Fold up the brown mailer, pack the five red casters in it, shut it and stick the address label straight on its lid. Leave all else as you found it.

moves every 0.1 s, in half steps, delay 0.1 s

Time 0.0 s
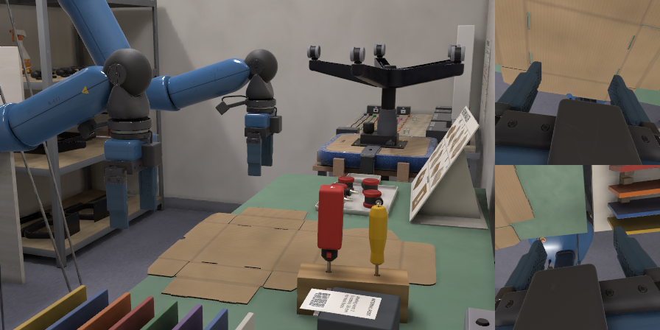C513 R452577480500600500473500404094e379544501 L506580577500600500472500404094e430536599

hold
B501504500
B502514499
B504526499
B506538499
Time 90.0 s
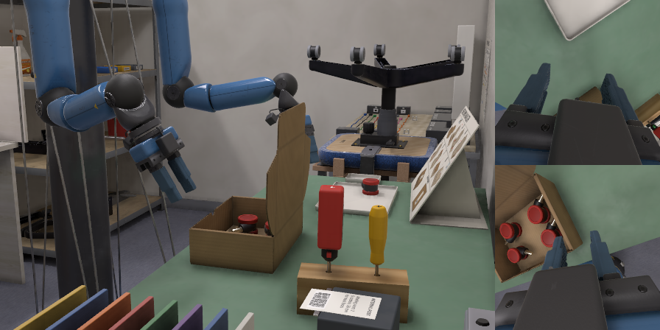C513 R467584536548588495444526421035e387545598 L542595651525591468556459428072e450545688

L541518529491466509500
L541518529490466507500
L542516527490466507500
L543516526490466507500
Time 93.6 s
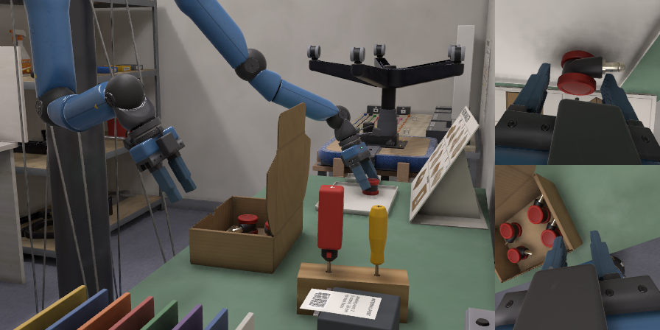C513 R467584536548588495444526421035e387545598 L594619688543587474552500586072e501526696

hold
L500500500500500500468
L500498500
hold
hold
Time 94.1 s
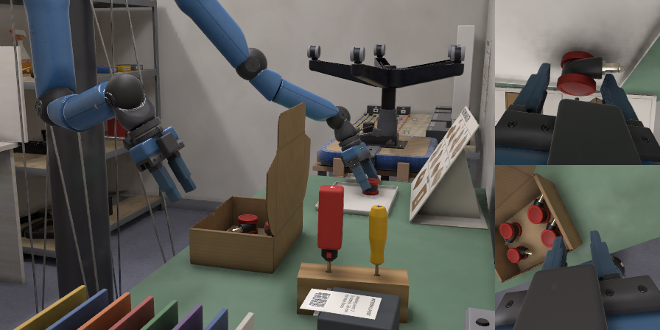C513 R467584536548588495444526421035e387545598 L594619688543587474552500586066e501526696

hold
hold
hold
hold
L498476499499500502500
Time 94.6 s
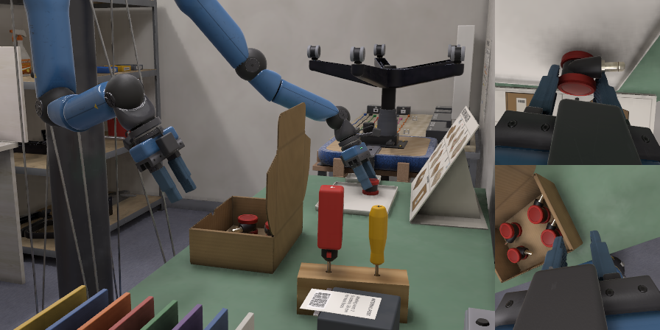C513 R467584536548588495444526421035e387545598 L594619688543587474552500586049e501526696

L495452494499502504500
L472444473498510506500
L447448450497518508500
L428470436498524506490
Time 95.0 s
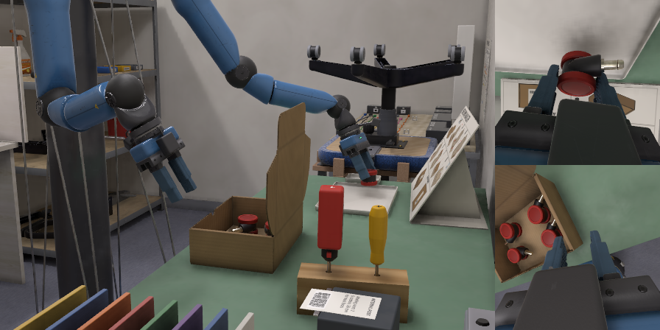C513 R467584536548588495444526421035e387545598 L590609684538588472556503583050e494531694

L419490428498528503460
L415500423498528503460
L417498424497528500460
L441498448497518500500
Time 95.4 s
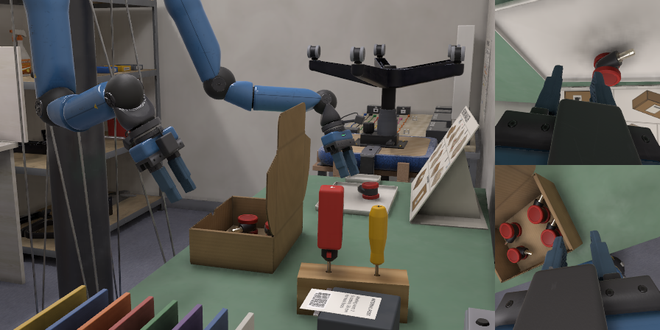C513 R467584536548588495444526421035e387545598 L572606669529589464571505570040e478539690

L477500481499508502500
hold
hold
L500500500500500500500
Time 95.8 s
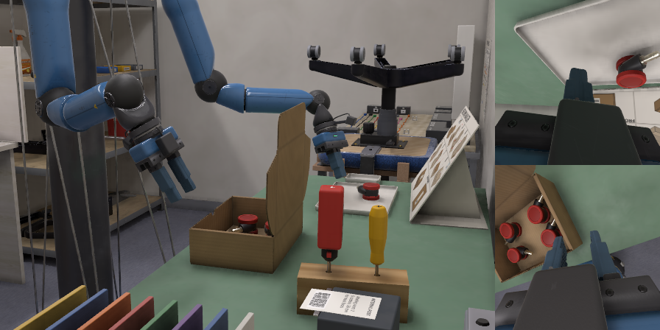C513 R467584536548588495444526421035e387545598 L567606665527589462575505566000e472541689

L502498501502504497540
L503498502506512495540
L506500502510520493540
L509500504513526489540
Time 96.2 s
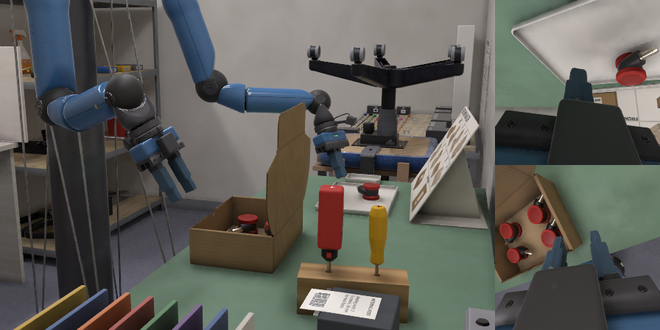C513 R467584536548588495444526421035e387545598 L568606665527589464581500559000e473541689

L514500505514530488540
L515500506515532486540
L513500506516534487540
L513500506515532489531
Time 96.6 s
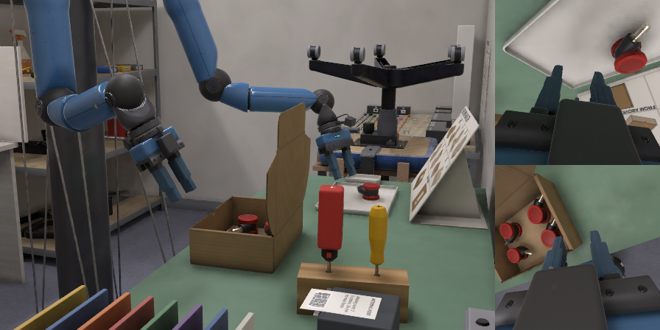C513 R467584536548588495444526421035e387545598 L570606666528590467591487540048e475541688

L514500508515532489500
L516500509515532489500
L516500509514532490500
L517500510514532490500
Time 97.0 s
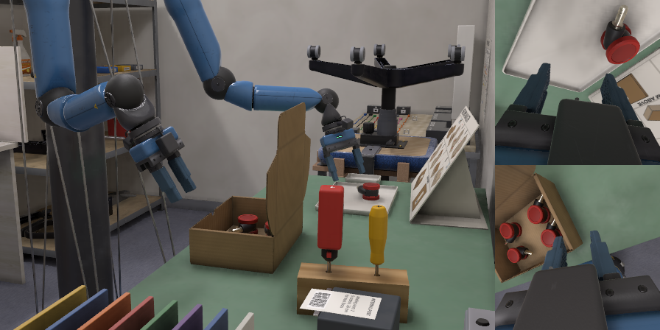C513 R467584536548588495444526421035e387545598 L574606668527592471596475511072e479539688

L521500512516532492500
L521500512516532492500
L522500511516532492500
L519502511516532492500
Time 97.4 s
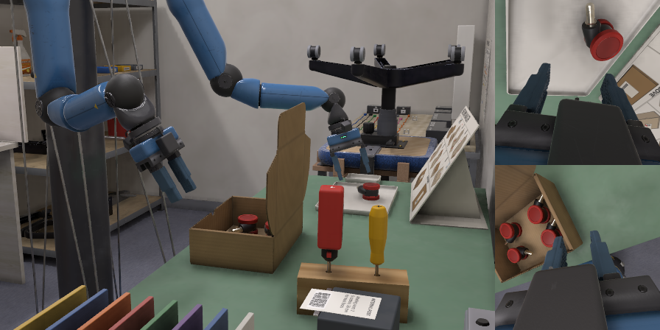C513 R467584536548588495444526421035e387545598 L578607670527593474594469487072e483537688

L517502510516532492500
L513504506516532492500
L512502504516534492500
L510502503516534492500
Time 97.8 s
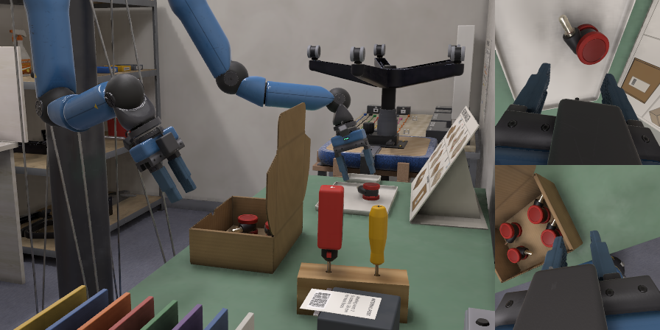C513 R467584536548588495444526421035e387545598 L582607672527594479585466460072e488535688

L508502503516532492500
L508502503515532493500
L509502501515532493500
L509500501515532493500
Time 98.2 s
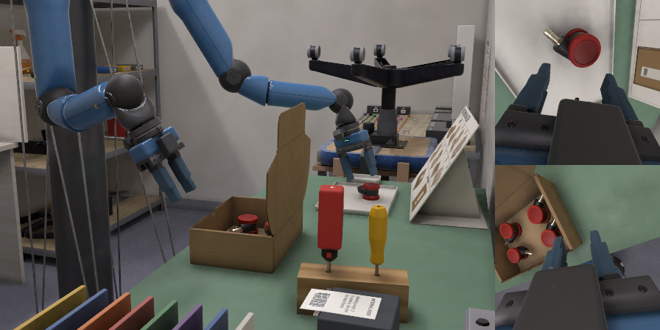C513 R467584536548588495444526421035e387545598 L584608672528595483567468433072e490534687

L507500500513530495500
L504500501512526496500
L503500500510516497500
L503500500504506498500
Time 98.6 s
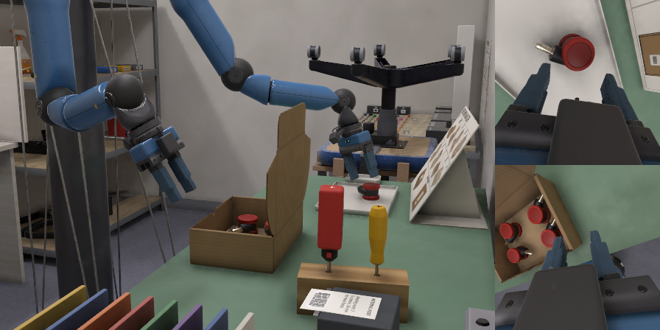C513 R467584536548588495444526421035e387545598 L585608673528595486553473420072e491533686

hold
hold
hold
L500498503503508500500
L500496503507516497500
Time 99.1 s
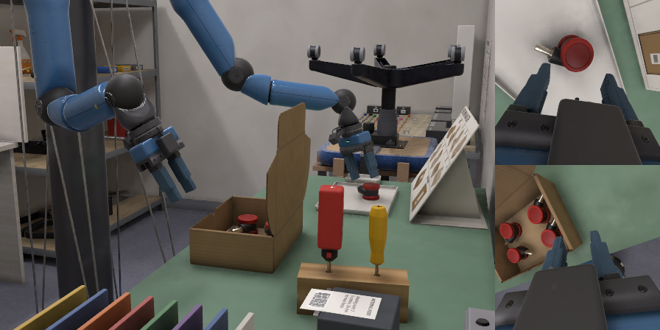C513 R467584536548588495444526421035e387545598 L586608673528595487551473418072e492533686

L506498502510522497500
L508500503512528496500
L509498504513530495500
L508500503513530495500
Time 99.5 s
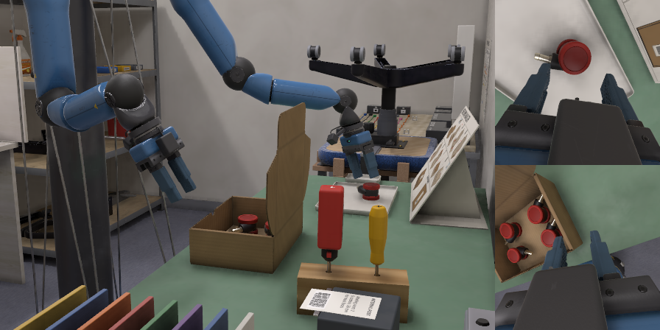C513 R467584536548588495444526421035e387545598 L587608673529595489534479408072e493532686

L510498503512528496500
L509498504514528498500
L509500504515530496500
L509504504513530495500
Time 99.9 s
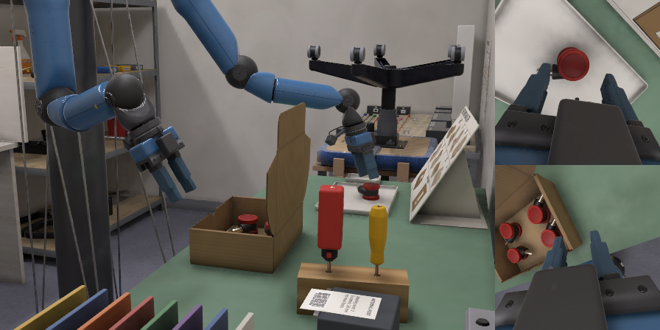C513 R467584536548588495444526421035e387545598 L589608674530595493512489401072e495531685

L511512505512530496500
L511522505512528496500
L508534503509520494500
L504542501503512495500
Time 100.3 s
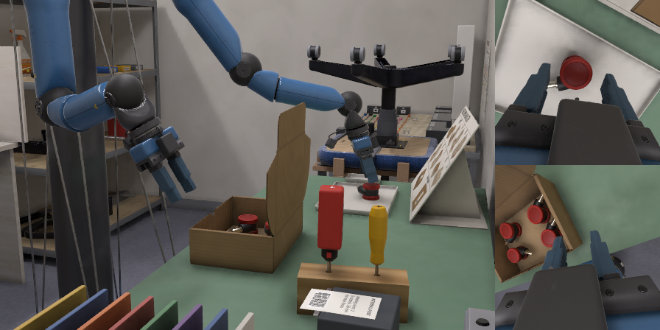C513 R467584536548588495444526421035e387545598 L591611675531595495491497400072e498529685

L502534501502506497500
L502522501
L500510500
L498502499498500499500
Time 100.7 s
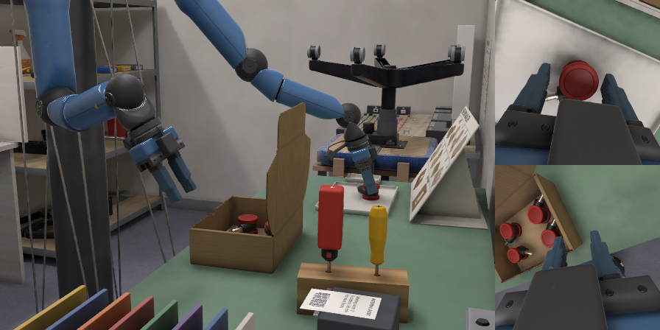C513 R467584536548588495444526421035e387545598 L592619675533594495485500401072e503525684

L497500500
L499500502500500500468
hold
hold
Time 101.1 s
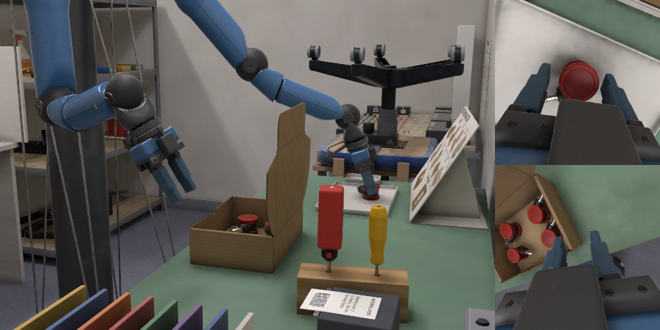C513 R467584536548588495444526421035e387545598 L592619675533594494485499401072e502526684

hold
hold
hold
hold
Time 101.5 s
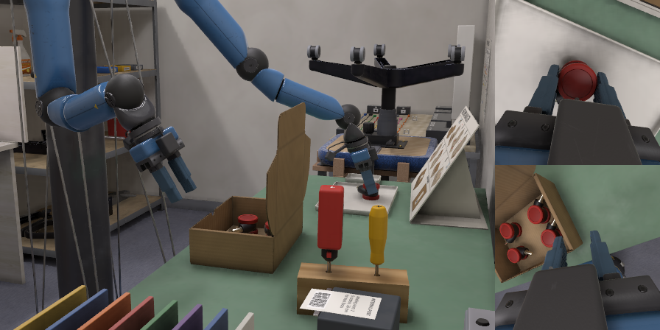C513 R467584536548588495444526421035e387545598 L592619675533594495485500401049e502526684

hold
L498476499500502500490
L493452495500506500500
L472438480500508503500
L447438465504512505500
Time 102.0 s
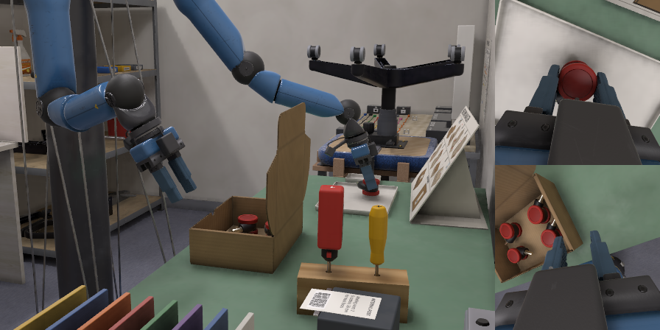C513 R467584536548588495444526421035e387545598 L591614675533594494483500401049e498529685

L427458451507514507500
L416482443509516509500
L410492441510520507500
L408490442510524507500
